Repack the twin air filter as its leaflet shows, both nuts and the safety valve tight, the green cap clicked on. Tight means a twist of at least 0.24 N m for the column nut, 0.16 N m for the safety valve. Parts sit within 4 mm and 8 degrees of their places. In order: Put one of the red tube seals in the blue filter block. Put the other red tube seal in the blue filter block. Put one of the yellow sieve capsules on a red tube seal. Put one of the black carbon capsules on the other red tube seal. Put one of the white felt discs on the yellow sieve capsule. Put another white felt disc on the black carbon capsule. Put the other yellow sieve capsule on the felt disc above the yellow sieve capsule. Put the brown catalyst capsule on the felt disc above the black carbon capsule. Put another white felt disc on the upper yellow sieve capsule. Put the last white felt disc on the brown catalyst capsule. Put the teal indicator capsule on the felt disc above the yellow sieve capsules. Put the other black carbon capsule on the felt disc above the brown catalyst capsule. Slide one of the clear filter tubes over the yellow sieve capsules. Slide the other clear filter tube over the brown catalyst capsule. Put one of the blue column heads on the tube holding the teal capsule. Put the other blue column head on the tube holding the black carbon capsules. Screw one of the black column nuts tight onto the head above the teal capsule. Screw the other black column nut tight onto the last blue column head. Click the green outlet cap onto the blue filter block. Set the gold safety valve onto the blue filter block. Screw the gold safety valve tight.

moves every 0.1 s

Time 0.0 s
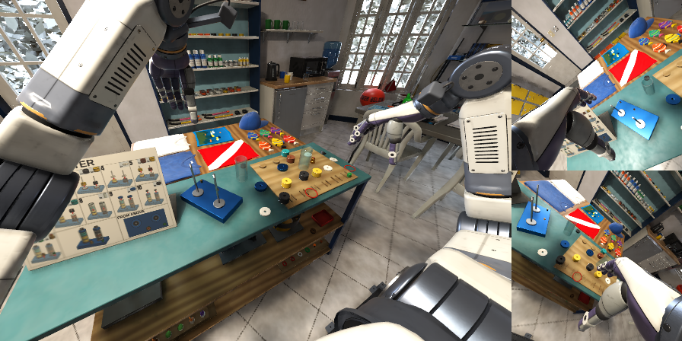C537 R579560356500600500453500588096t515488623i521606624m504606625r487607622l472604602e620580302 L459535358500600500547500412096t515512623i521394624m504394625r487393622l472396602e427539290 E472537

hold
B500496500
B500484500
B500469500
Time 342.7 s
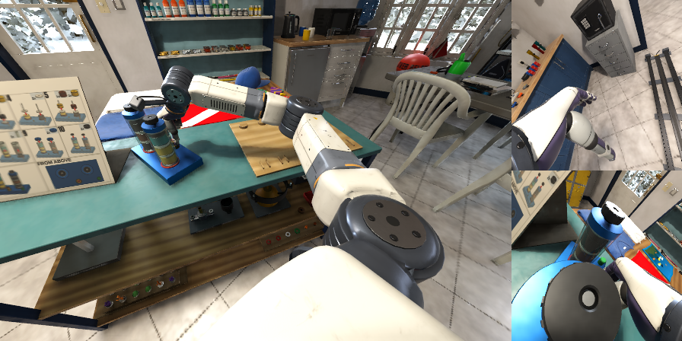C544 R427587379494600493426500568006t510531624i517560625m507545562r490543556l478542551e530557361 L362561113500600500561500579096t515512623i521394624m504394625r487393622l472396602e451547113 E455544

R500500501500504500500t516531487
R500500501500504500500
R500500501500504500500
R501500501500505500500t517532487
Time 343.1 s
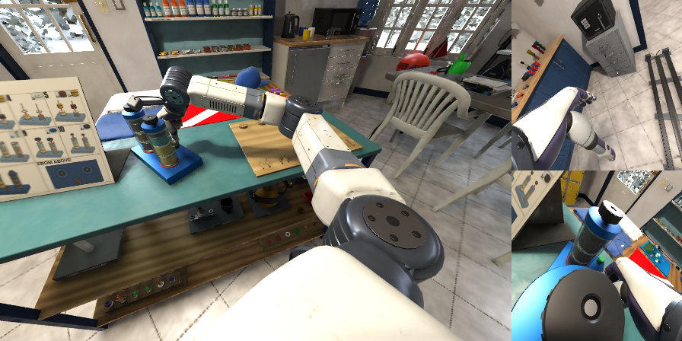C544 R427587379493600493430500571006t510531624i517560625m507545562r490543556l478542551e529557361 L362561113500600500561500579096t515512623i521394624m504394625r487393622l472396602e451547113 E455544

R501500501500508500500
R500500501500509499500
Rt518532487i504475489
R500500500501503500500
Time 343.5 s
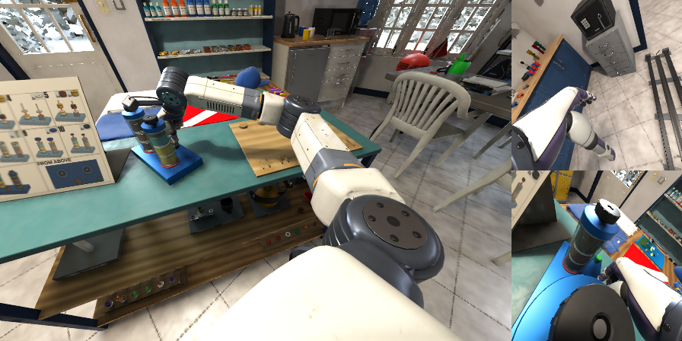C544 R427587379493600494436500577007t511531624i516560625m507545562r490543556l478542551e528557361 L362561113500600500561500579096t515512623i521394624m504394625r487393622l472396602e451547113 E455544

Rt518532486i504476490
R500500500500501500500
Rt514528489i503479491
R497499498t504512497i496489496
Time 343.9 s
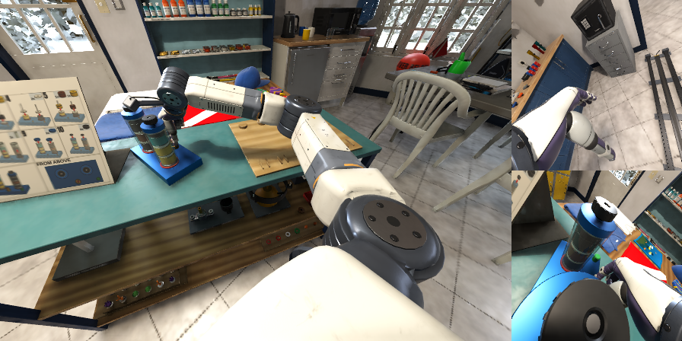C544 R428587380493600494437500578007t514531625i521561626m507545562r490543556l478542551e528557361 L362561113500600500561500579096t515512623i521394624m504394625r487393622l472396602e450547112 E455544

Rt496499500i495499499
R498499499t498497500i497502500
Rt500496500i498505500
Rt503494500i498508500m500499504r500498504l501498502
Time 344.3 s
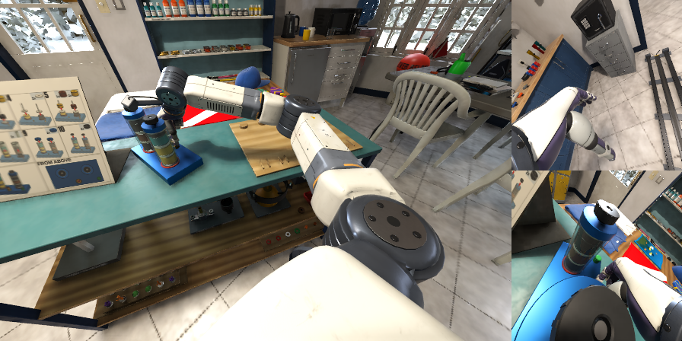C544 R427587379493600494437500578013t511526625i516565626m507545563r490543556l478542551e528557361 L362561113500600500561500579096t515512623i521394624m504394625r487393622l472396602e451547112 E455544

Rt504496500i499505500m500499506r500499504l500499503
R500500500t503499500m500500507r500498507l501498506
Ri500501500m500500504l500500504
Rr500500503l500500502
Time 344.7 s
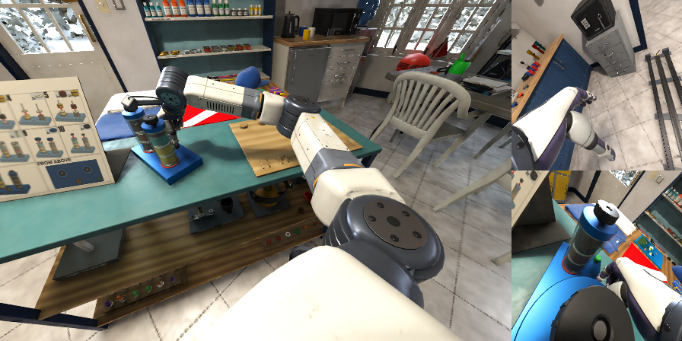C544 R427587379493600494437500578017t514524625i515569626m507544570r490540563l478540556e528557361 L362561113500600500561500579096t515512623i521394624m504394625r487393622l472396602e451547112 E455544

R500497500m500500502r500500502l500500502
R501488500r500500502
R503480501m499500502
R508474502500498500500m499500502r500500501l501500501
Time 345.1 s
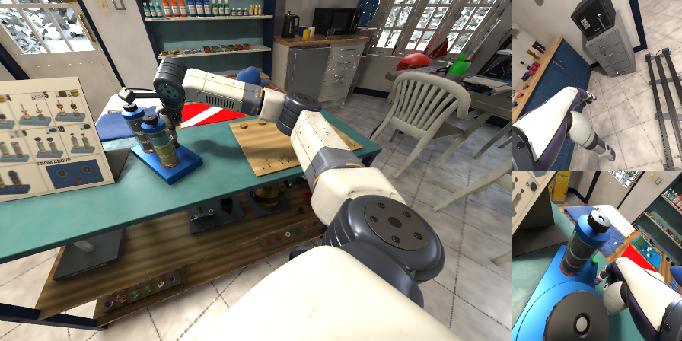C544 R428582379493600494437500578017t514524625i515570626m506544572r490541565l478540558e528555361 L362561113500600500561500579096t515512623i521394624m504394625r487393622l472396602e451547112 E455544

R517471505499497501500m500500502r500500501
R528467508499495501500m500500502l500499501
R536464511498494501500l500499501
R539462512498493501500
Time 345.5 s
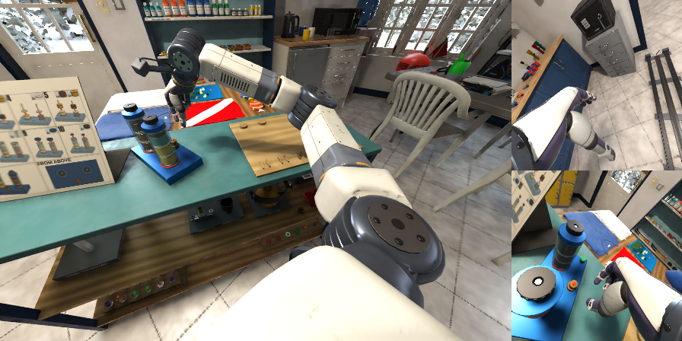C544 R440567383492599492431500573017t514524625i515570626m506544574r490540566l478539560e536551361 L362561113500600500561500579096t515512623i521394624m504394625r487393622l472396602e451547112 E455544

R540461512498493502500
R540462511498493502500e528488497
R540462511498493501500
R539463512499493501500
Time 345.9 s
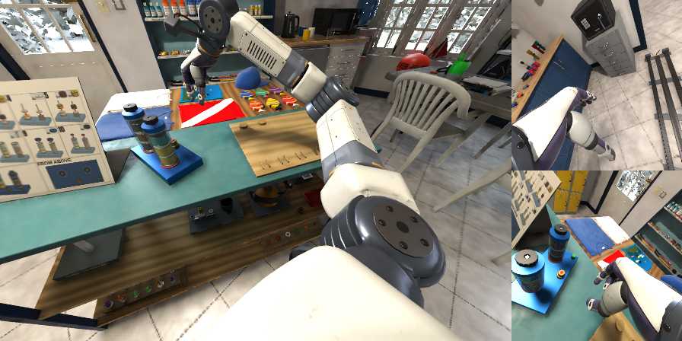C544 R454554387491599489425500566017t514524625i515570626m506544574r490540566l478539560e547547360 L362561113500600500561500579096t515512623i521394624m504394625r487393622l472396602e451547112 E455544

R539463512499493501500
R539463511498494501500
R535467510498495501500
R527474508499495501500
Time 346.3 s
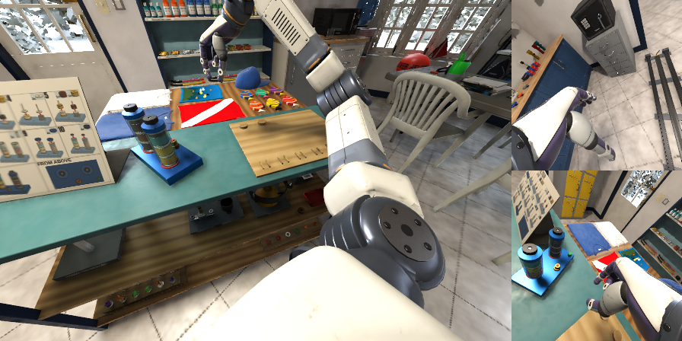C544 R471537392490598486419500559017t514524625i515570626m506544574r490540566l478539560e553543359 L362561113500600500561500579096t515512623i521394624m504394625r487393622l472396602e451547112 E455544

R517483505
R508492502
hold
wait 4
R499501500
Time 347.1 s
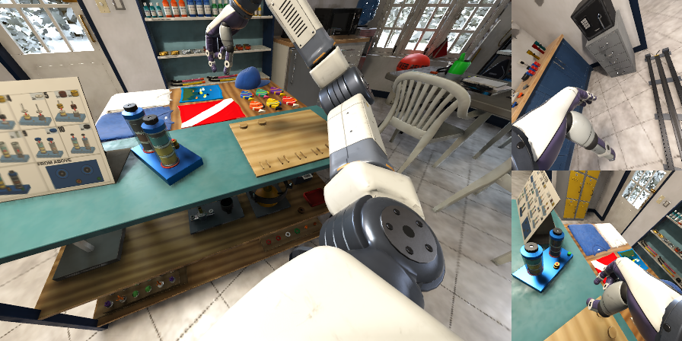C544 R474534393490598486418500557017t514524625i515570626m506544574r490540566l478539560e554542359 L362561113500600500561500579096t515512623i521394624m504394625r487393622l472396602e451547112 E455544

hold
hold
hold
hold
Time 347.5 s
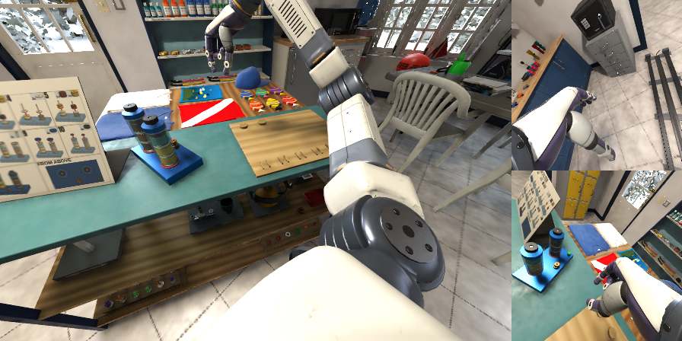C544 R474535393490598486418500557017t514524625i515570626m506544574r490540566l478539560e554542359 L362561113500600500561500579096t515512623i521394624m504394625r487393622l472396602e451547112 E455544

hold
hold
hold
hold
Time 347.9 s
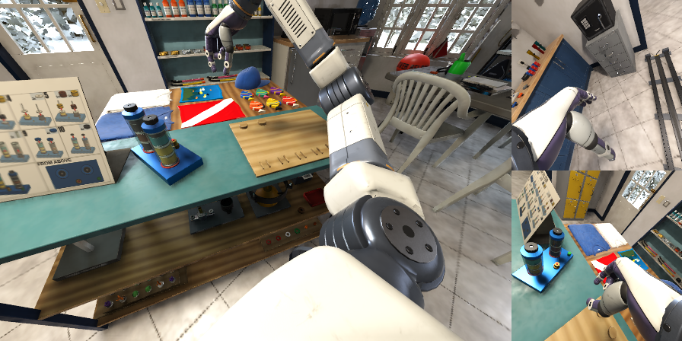C544 R474535393490598486418500557017t514524625i515570626m506544574r490540566l478539560e554542359 L362561113500600500561500579096t515512623i521394624m504394625r487393622l472396602e451547112 E455544

done
